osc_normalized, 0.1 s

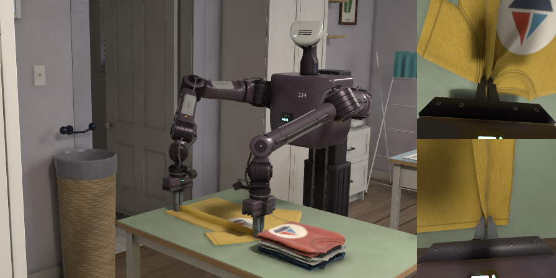R 557 -203 815, 0 0 -100, 100 0 0, 4. L 558 179 814, 0 0 -100, -100 1 0, 4. Base. Camera 1924 1282 1455, -70 -69 -19, -70 71 1

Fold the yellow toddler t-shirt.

[0.000, 0.000, 0.000, 0.000, 0.000, 0.000, 0.93, 0.000, 0.000, 0.000, 0.000, 0.000, 0.000, 0.92, 0.000, 0.000, 0.000]
